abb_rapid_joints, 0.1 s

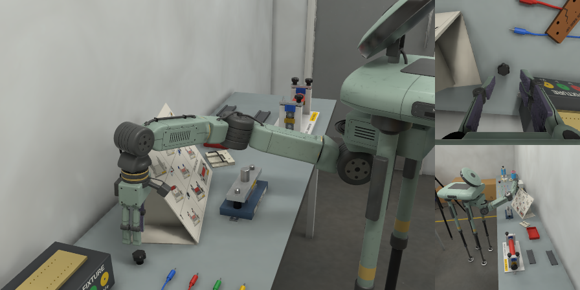R joints -30 105 -83 60 97 -99 63, 535 574 102, 4 7 -100, -49 87 5, 48. Torso joints 561. Base. Camera -208 1134 735, 59 -70 -41, -77 -64 -3
MoveAbsJ [-30.3,104.8,-82.5,60.2,97.0,-99.5,63.2], vmax, fine, tool0;
g_MoveTo 48.4;
Set_torso [561.3];
Set_base [0.0,0.0,0.0];

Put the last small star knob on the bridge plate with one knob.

MoveAbsJ [-32.1,102.9,-84.4,56.3,97.4,-101.1,58.1], vmax, fine, tool0;
Set_base [0.1,-0.1,0.0];
